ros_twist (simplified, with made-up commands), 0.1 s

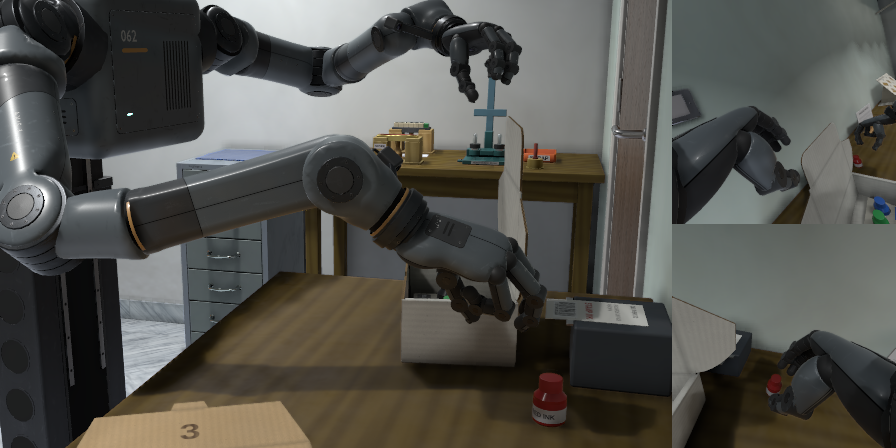R 710 -236 920, 19 42 -89, 98 -11 15, 39, tips 16 19 123, 26 75 125, 6 75 125, -13 40 66. L 601 152 1135, 33 -53 -78, -79 31 -54, 39, tips 17 -19 123, 26 -74 125, 6 -75 125, -13 -40 67. Base. Camera 870 -1020 1192, -39 89 -22, 92 40 -1

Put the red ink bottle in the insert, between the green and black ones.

right_twist: {linear: {x: 0.147, y: -0.025, z: -0.087}, angular: {x: -0.09, y: 0.25, z: -0.07}}
right_gripper: {position: 0.039}
right_thumb: {thumb_x: 0.000, thumb_y: 0.000, thumb_z: 0.000}
right_index: {index_x: 0.000, index_y: 0.000, index_z: 0.000}
right_middle: {middle_x: 0.000, middle_y: 0.000, middle_z: 0.000}
right_ring: {ring_x: 0.000, ring_y: 0.000, ring_z: 0.000}
left_twist: {linear: {x: 0.000, y: 0.000, z: 0.000}, angular: {x: 0.00, y: 0.00, z: 0.00}}
left_gripper: {position: 0.039}
left_thumb: {thumb_x: 0.000, thumb_y: 0.000, thumb_z: 0.000}
left_index: {index_x: 0.000, index_y: 0.000, index_z: 0.000}
left_middle: {middle_x: 0.000, middle_y: 0.000, middle_z: 0.000}
left_ring: {ring_x: 0.000, ring_y: 0.000, ring_z: 0.000}
cmd_vel: {linear: {x: 0.000, y: 0.000}, angular: {z: 0.00}}
